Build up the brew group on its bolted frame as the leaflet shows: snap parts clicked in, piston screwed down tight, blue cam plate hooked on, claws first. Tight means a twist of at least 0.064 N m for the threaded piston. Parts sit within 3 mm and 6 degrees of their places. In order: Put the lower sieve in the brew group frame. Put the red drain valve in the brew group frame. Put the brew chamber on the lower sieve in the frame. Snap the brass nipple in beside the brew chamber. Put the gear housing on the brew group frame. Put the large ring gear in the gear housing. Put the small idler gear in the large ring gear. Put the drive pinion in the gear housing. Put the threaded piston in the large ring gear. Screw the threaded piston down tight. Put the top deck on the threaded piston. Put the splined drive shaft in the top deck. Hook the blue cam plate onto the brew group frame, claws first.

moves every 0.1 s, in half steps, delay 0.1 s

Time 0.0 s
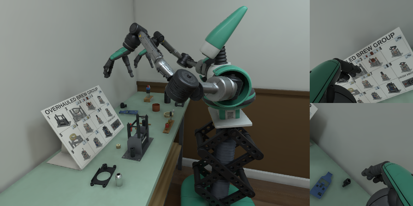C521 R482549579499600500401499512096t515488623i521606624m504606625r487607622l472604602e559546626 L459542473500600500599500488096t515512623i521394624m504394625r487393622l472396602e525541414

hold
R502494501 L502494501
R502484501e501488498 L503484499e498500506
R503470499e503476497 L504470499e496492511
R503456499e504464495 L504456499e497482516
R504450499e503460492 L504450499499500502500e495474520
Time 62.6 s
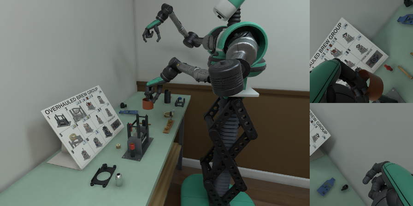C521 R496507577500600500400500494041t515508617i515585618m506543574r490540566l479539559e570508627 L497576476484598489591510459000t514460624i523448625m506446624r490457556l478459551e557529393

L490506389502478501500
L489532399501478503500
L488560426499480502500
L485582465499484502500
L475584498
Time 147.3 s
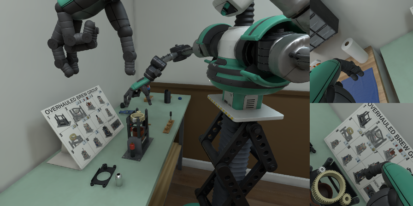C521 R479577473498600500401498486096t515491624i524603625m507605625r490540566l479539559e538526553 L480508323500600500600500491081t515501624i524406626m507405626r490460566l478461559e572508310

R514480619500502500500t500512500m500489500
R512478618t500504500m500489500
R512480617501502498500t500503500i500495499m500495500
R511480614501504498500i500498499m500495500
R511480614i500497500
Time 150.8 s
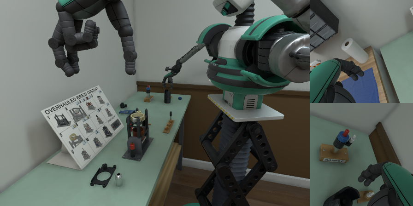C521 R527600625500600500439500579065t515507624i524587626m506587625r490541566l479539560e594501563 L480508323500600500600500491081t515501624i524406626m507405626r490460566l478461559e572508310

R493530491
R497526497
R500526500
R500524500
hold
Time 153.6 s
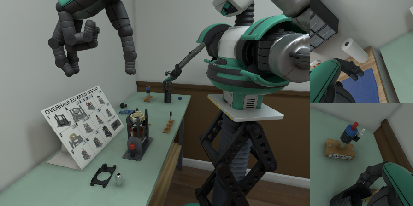C521 R525607623500600500438500578046t515516624i524576625m507578625r490541559l479540554e590504564 L480508324500600500600500491081t515501624i524406626m507405626r490460566l478461559e572508310

R486438449500466500500
R484444437500460500500
R481448434500458500500r500501499l500501499
R480452436498458499500
R480452436498458499500
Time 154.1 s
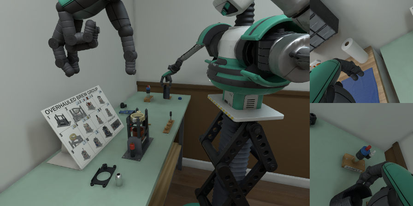C521 R522593611500600501419500558046t515516624i524576625m507578625r490542557l478542552e600496561 L480508323500600500600500491081t515501624i524406626m507405626r490460566l478461559e572508310

R479452433497458501500
R481452434497456501500
R481452434497456501500
R480450436498458499500
R480450436498458499500
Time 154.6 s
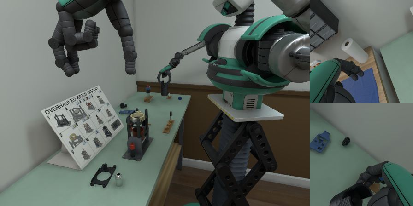C521 R518581595500600500403500525046t515516624i524576625m507578625r490542556l478542551e610498557 L480508324500600500600500491081t515501624i524406626m507405626r490460566l478461559e572508310

R480450436498458499500
R482452437498458499500
R482452437498458499500
R480452436497458501500
R480450436497458501500
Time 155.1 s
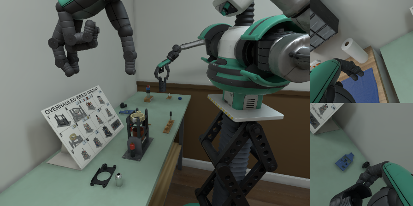C521 R514570581501600500400501493046t515516624i524576625m507578625r490542556l478542551e613501556 L480508324500600500600500491081t515501624i524406626m507405626r490460566l478461559e572508310

R480450436500458500500
R482452437500458500500
R482452437498458499500t503522495i498489498r499501499
R481454438498458499500
R479456438498458499500
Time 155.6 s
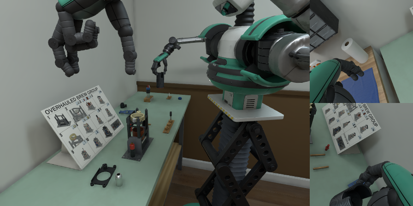C521 R509557563500600500411500455046t515516624i524576625m507578625r490542556l478542551e610503557 L480508323500600500600500491081t515501624i524406626m507405626r490460566l478461559e572508310

R480458436498458499500
R481462434498458499500
R481470434498458499500t500522496
R481478434500458500500
R481488434500458500500
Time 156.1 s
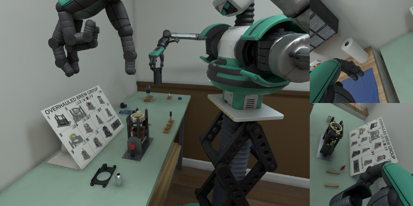C521 R505547547500600500433500425046t517516624i524576625m507577625r490543556l478542551e601504562 L480508324500600500600500491081t515501624i524406626m507405626r490460566l478461559e572508310

R481496432500460500500
R479500431498460499500
R479502431498460499500
R479504431498458499500
R481506432500458500500
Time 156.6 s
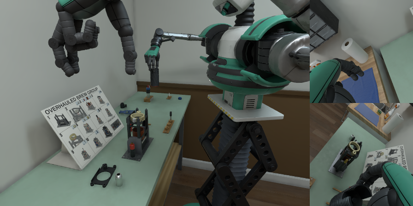C521 R500546530501600500464500407046t516516624i524576625m507577625r490543556l478542551e587506565 L480508324500600500600500491081t515501624i524406626m507405626r490460566l478461559e572508310

R481506432500458500500
R482506430500460500500
R480508430498460499500
R479508431498458499500
R481508432500458500500
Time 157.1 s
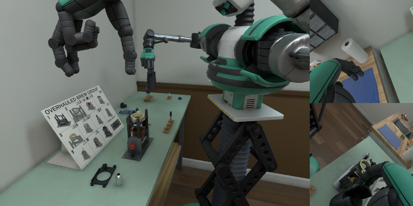C521 R495548513501600501499501400046t516516624i524576625m507577625r490543556l478542551e569508565 L480508324500600500600500491081t515501624i524406626m507405626r490460566l478461559e572508310

R481508432499458502500
R481508432499460502500
R479506431500460500500e419508472
R482506430500458500500
R480506430500458500500
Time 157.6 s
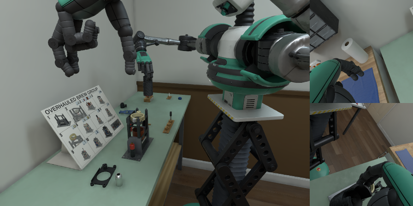C521 R490550496500600501535500406046t516516624i524576625m507577625r490543556l478542551e548512560 L480508324500600500600500491081t515501624i524406626m507405626r490460566l478461559e572508310

R481508432500458500500
R481506432500460500500
R481508432499460502500
R479508431499458502500
R481508432500458500500e431502430
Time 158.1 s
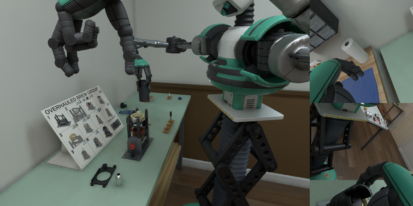C521 R486552478500600501566500425046t516516624i524576625m507577625r490543556l478542551e528514547 L480508323500600500600500491081t515501624i524406626m507405626r490460566l478461559e571508310

R482508430500458500500e438498428
R482510430499460502500e442500423
R482520437499462502500e452506426
R485534446500468500500e460510431
R492534463500478500500
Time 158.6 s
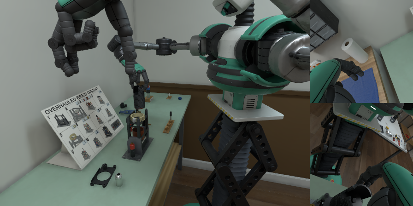C521 R481555461500600501588500453046t516516624i524576625m507577625r490543556l478542551e513515528 L480508323500600500600500491081t515501624i524406626m507405626r490460566l478461559e572508310

R497518484
R499504497
R499498502499500502500
hold
R500500500
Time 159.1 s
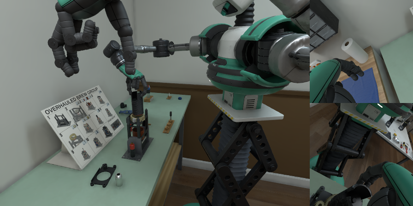C521 R480560456500600501593500462046t516516624i524576625m507577625r490543556l478542551e510516522 L480508324500600500600500491081t515501624i524406626m507405626r490460566l478461559e572508310

R499506502499500502500
R499512504
R499516504499500502500
R499520502
R501522503
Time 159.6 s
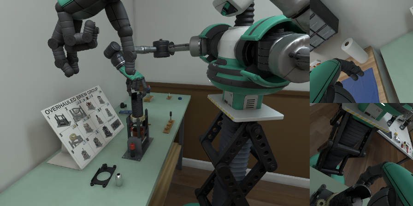C521 R479562457499600500593501462046t516516624i524576625m507577625r490543556l478542551e511517523 L480508323500600500600500491081t515501624i524406626m507405626r490460566l478461559e572508310

R502524501
R500516500
hold
hold
Rt500523496
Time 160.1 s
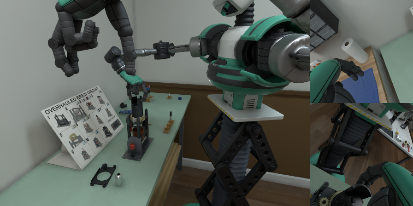C521 R479566457498600500593502462046t516516624i524576625m507577625r490543556l478542551e511519523 L480508323500600500600500491081t515501624i524406626m507405626r490460566l478461559e572508310

hold
hold
R500500500
R500502500
R500506500
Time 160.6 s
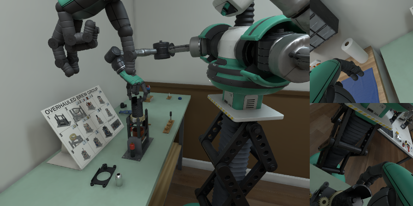C521 R479566457498600500593502462046t515516624i524576625m507577625r490543556l478542551e511519523 L480508323500600500600500491081t515501624i524406626m507405626r490460566l478461559e572508310

R500508500
R500510500
hold
R502502501
hold
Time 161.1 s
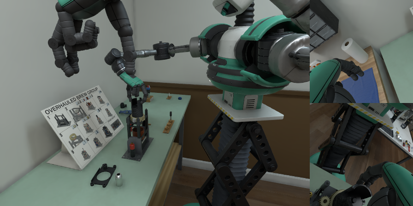C521 R479568457498600500593502462046t515516624i524576625m507577625r490543556l478542551e511520523 L480508323500600500600500491081t515501624i524406626m507405626r490460566l478461559e572508310

R500500500
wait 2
R502506501
R502514501
R502522501
R500524500
R500522500t502523496
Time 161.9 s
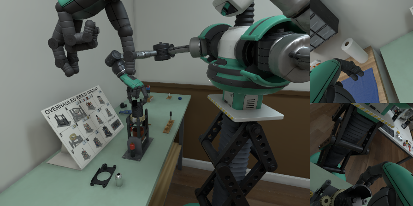C521 R479571457498600500593502462046t515516624i524576625m507577625r490543556l478542551e511521523 L480508323500600500600500491081t515501624i524406626m507405626r490460566l478461559e572508310

R500516500
R502508501
hold
R502500501
hold
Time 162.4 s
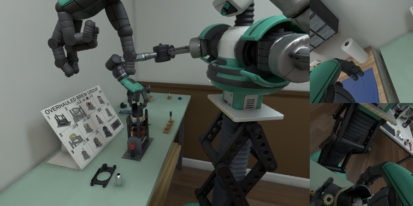C521 R479575457498600500593502462046t515516624i524576625m507577625r490543556l478542551e511523523 L480508323500600500600500491081t515501624i524406626m507405626r490460566l478461559e572508310

hold
R500500500500514500500
R500500500500534500500e509496522
R501502498500562500500
R499502497500582500500
R498502499500594500500
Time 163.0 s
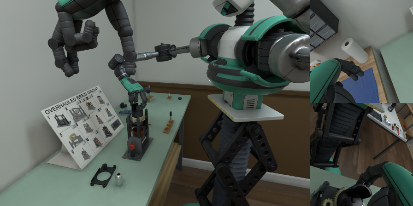C521 R479575457498600501578502437046t515516625i524576625m507577625r490543556l478542551e514522527 L480508323500600500600500491081t515501624i524406626m507405626r490460566l478461559e572508310

R496504499500596500500e547494565
R496504499500596500500
R494504500500596500500
R494504500499596502500
R493504502499596502500
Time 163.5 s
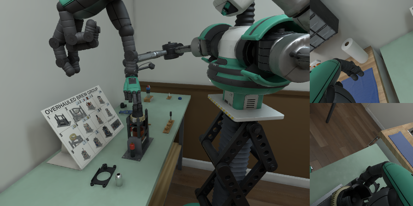C521 R479576456500600503506503400046t517516625i524576625m507577625r490543556l478542551e525521543 L480508323500600500600500491081t515501624i524406626m507405626r490460566l478461559e572508310

R493504502500596500500e530480529
R493504502500596500500
R492504504502596501500
R492504504502596501500t499523495m499490498
R492504506502596501500
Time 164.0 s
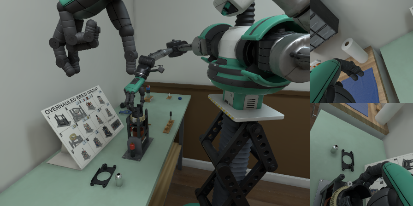C521 R479576456502600502431502428046t517515625i524576625m507577625r490543556l478542551e531518549 L481508323500600500600500491081t515501624i524406626m507405626r490460566l478461559e572508310

R492504506502598501500
R493504508502598501500
R493504508502598501500e451518447
R493504508504598499500e444516436
R495504509504594499500t497524495i499491499e448520431
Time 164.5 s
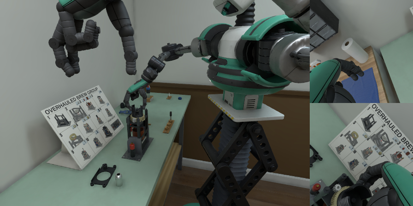C521 R478577456502600499400502503046t517514625i524575625m506576625r490543556l478542551e524523542 L480508323500600500600500491081t515501624i524406626m507405626r490460566l478461559e572508310

R495502509504576499500e460520439
R497502509504554499500
R497502509503530499500
hold
hold
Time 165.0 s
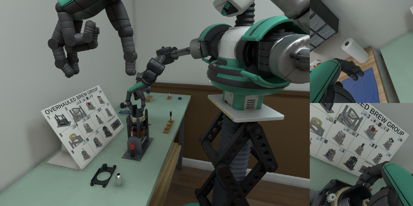C521 R478578457501600498413502549046t515514624i524574625m506575625r490543556l478542551e516527530 L480508323500600500600500491081t515501624i524406626m507405626r490460566l478461559e571508310

Rt499519497i499494499m500494499
Rt500506500i500498500m500498500
Rt500499500i500501500m500501500
Rt500499500i500502500
Rt499500500i500503500m500503500
Rt499500500i500503500m500503500
